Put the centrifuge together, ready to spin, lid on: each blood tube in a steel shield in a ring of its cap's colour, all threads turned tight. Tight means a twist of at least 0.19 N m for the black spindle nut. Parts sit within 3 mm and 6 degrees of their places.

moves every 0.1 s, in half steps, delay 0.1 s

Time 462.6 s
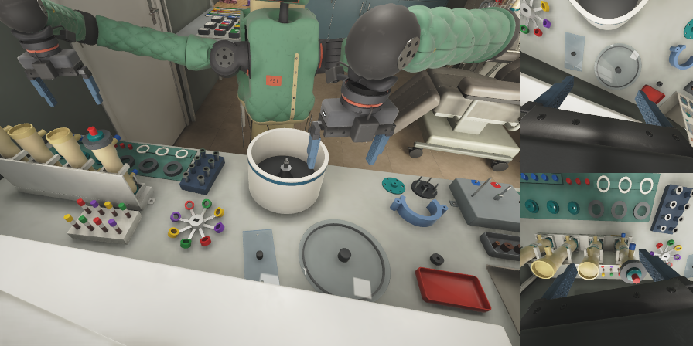C546 R381588400500600500600500505110e344570515 L543585332500600500600500505110e646549405

hold
hold
hold
hold
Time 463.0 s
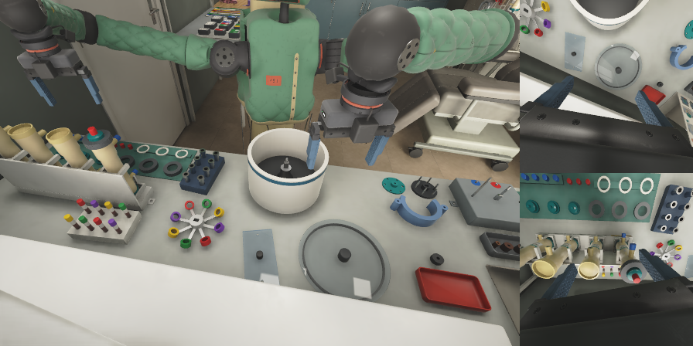C546 R381588400500600500600500505110e343570515 L544585332500600500600500505110e645549406

L500498503
R503498503
hold
Re498500488 Le489502491
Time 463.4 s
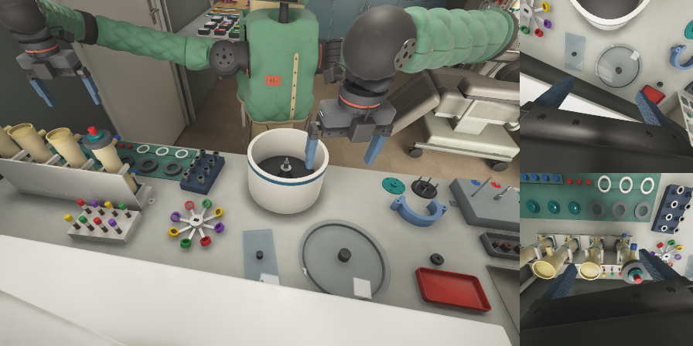C546 R381589400500600500600500505110e343571515 L543585332500600500600500505110e645549405

hold
Re498494491 Le489496491
Re498496491 Le491498489
Re498490491 Le491494489
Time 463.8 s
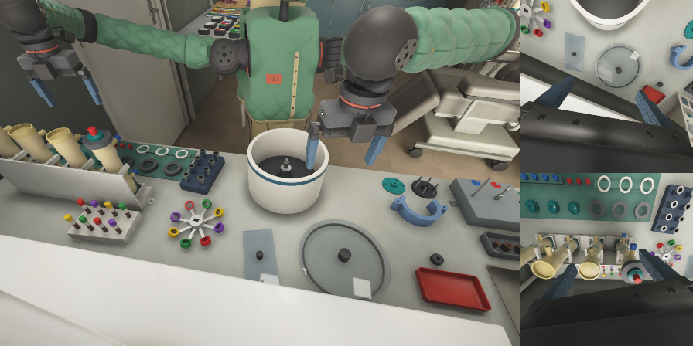C546 R381589400500600500600500505110e343569515 L543585332500600500600500505110e645548405

Re498492491 Le491496489
Re498490491 Le491494489
Re496486493 Le493494488
Re498482494 L503498503e493492488
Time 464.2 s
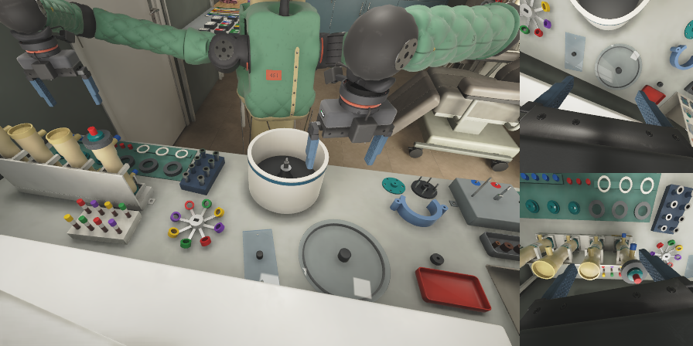C546 R381589400500600500600500505110e343565517 L543585332500600500600500505110e646545405

Re498482494 Le494490490
Re496480493 Le491488489
Re496478493 Le493488488
Re498474494 Le493486488
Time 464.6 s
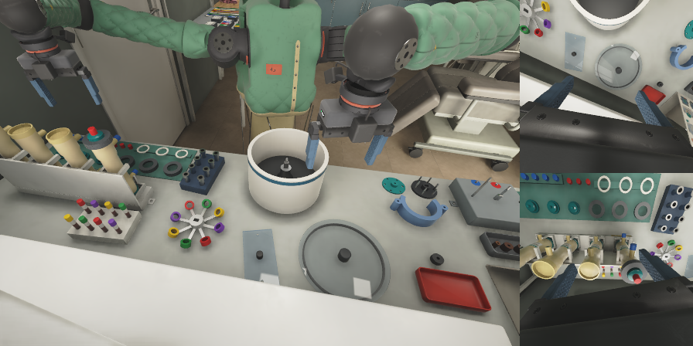C546 R381588400500600500600500505110e344559519 L543585332500600500600500505110e647542404

R503498503e498472494 Le493486488
Re498470491 Le493486488
Re498468491 Le493484488
Re497470490 Le493484488
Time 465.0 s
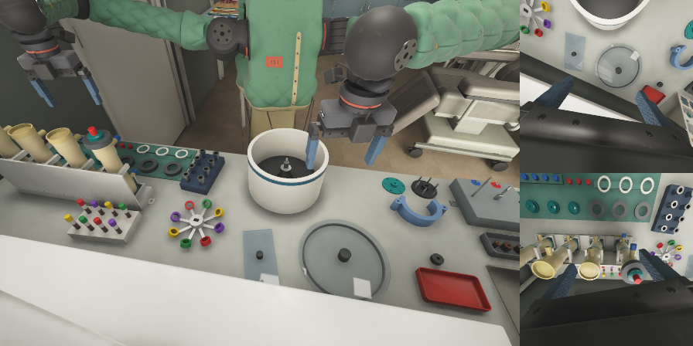C546 R381589400500600500600500505110e344550520 L544585332500600500600500505110e648538403

Re497470490 Le491484486
Re495470488 Le491484486
Re495468488 Le491482486
Re497466487 Le493480488
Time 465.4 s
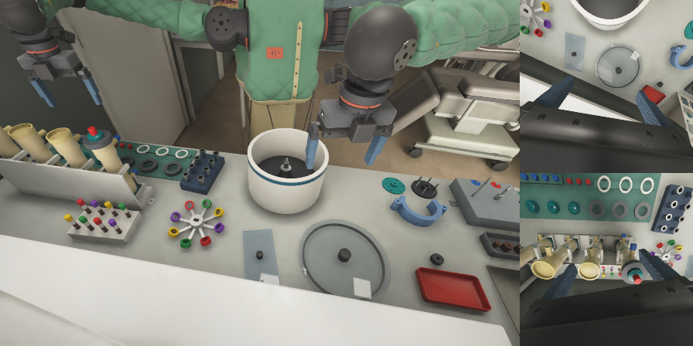C546 R381589400500600500600500505110e344539522 L543585332500600500600500505110e649532402

Re497468487 Le491482486
Re496470485 Le491484486
Re494470484 Le490482488
Re496470483 Le490482488
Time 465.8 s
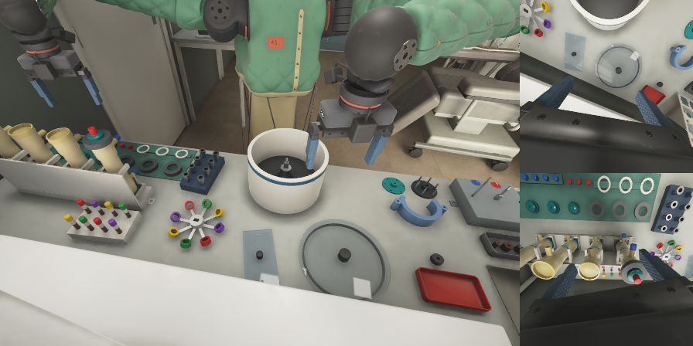C546 R381589400500600500600500505110e344529522 L544585332500600500600500505110e650527401

Re496472483 Le490484488
Re495476481 Le490486488
Re495476481 Le490484488
Re495476481 Le488484489
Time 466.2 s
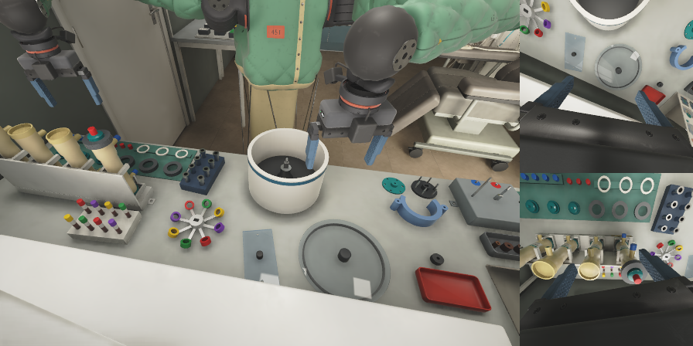C546 R381589400500600500600500505110e344523521 L543585332500600500600500505110e651523400

Re495478481 Le488484489
Re493482480 Le488486489
Re493480480 Le487484488
Re495480478 Le487484488
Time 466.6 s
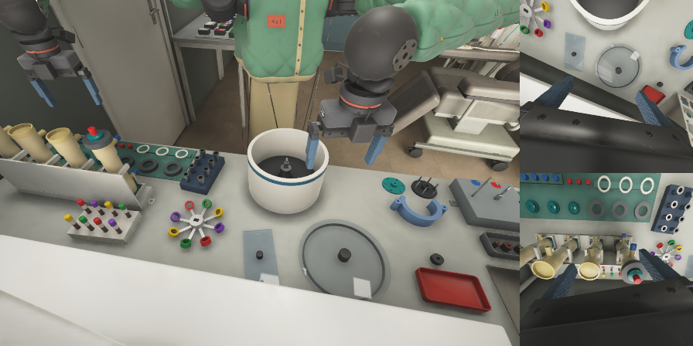C546 R381589400500600500600500505110e344515520 L543585332500600500600500505110e651519399

Re495482478 Le487484488
Re494484477 Le487486488
Re494482477 Le485484489
Re494484477 Le485486489
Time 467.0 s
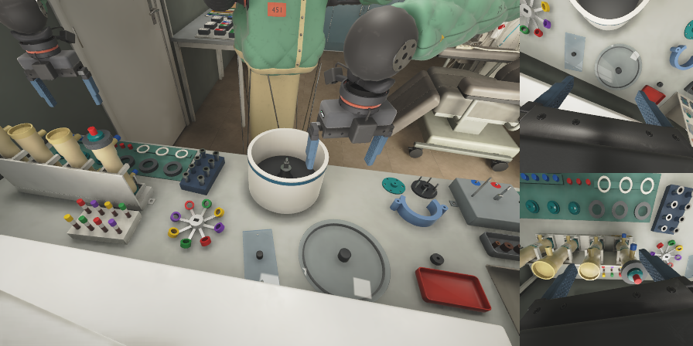C546 R381589400500600500600500505110e343505519 L543585332500600500600500505110e651513398

Re494486477 Le485486489
Re494486477 Le485486489
Re494486477 Le485486489
Re494486477 Le485486489
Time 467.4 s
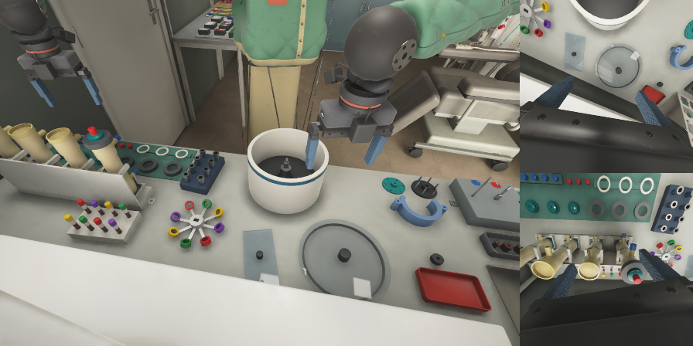C546 R381589400500600500600500505110e343500517 L543585332500600500600500505110e651509398

Re494486477 Le484484490
Re494490477 Le484486490
Re494490477 Le484486490
Re494490477 Le484486490
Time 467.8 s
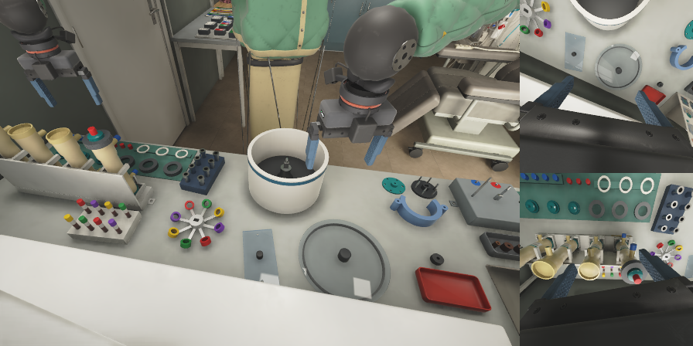C546 R381589400500600500600500505110e342492515 L543585332500600500600500505110e650504397

Re494492477 Le483486489
R500494503e495496478 Le482490491
Re496500480 Le482492491
Re496504480 Le482496491
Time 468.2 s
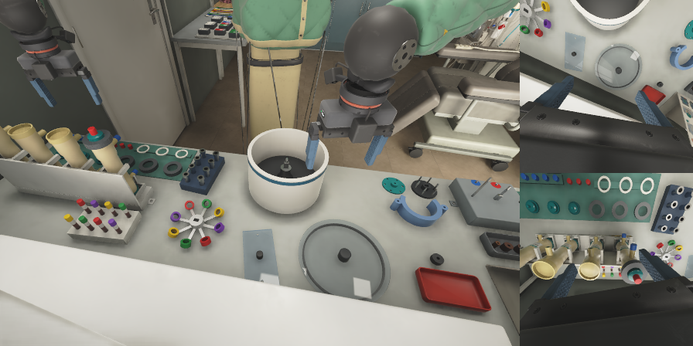C546 R381589400500600501600500505110e342487513 L544585332500600500600500505110e649500396

Re495506481 Le482494491
hold
Re496508483 Le484498493
hold
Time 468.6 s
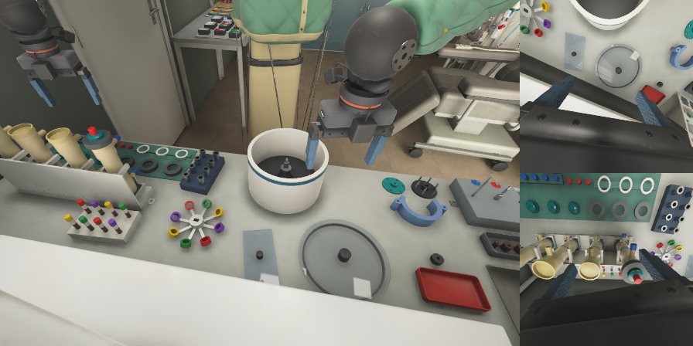C546 R381589400501600500600499505110e341485511 L544585332500600500600500505110e649498396

Re497506481 L501492502e484498493
Le484500493
Re497510484 Le484500493
hold
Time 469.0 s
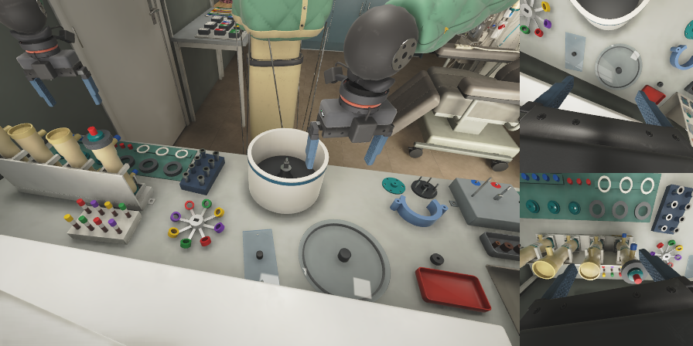C546 R381589400500600500600500505110e341483511 L543585332500600500600500505110e649496395

hold
hold
hold
R504494502500500500460 L504496502500500500460
R513502500500500500460 L511504501500500500460
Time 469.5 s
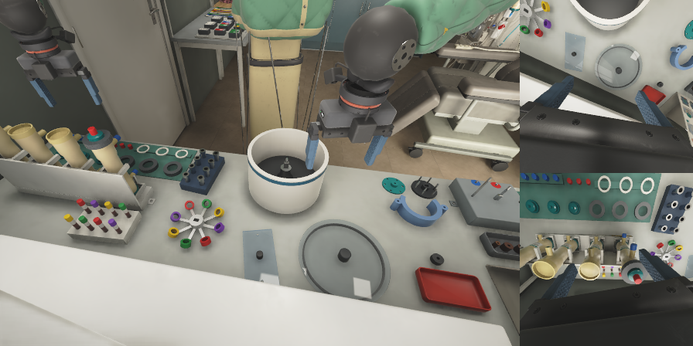C546 R381589400500600500600500505110e341483510 L543585332500600500600500505110e649496395

R525510495500500500460 L523514499500500500460
R550520494 L543532495500500500460
R573528494500502500500 L563546491500500500460e519530507
R595536496500502500460 L580560490498500501471
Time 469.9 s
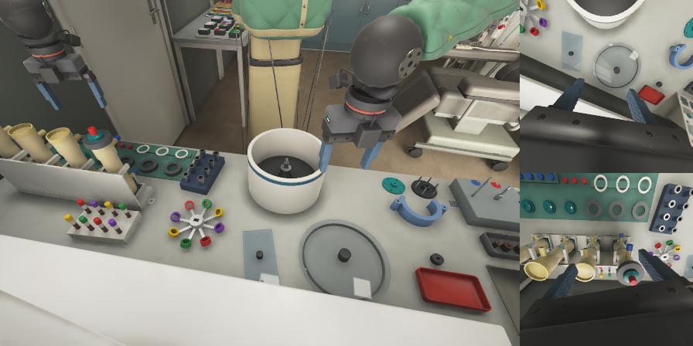C546 R388592399501600501600499505087e341490506 L549590331501600501600499505058e653500397

R600538494498502501480 L583564487498500501500
R604546491498504501500 L590572489e527544514
R600548482 L586568488e526538515
R588556471500502500500 L586566488e522538513
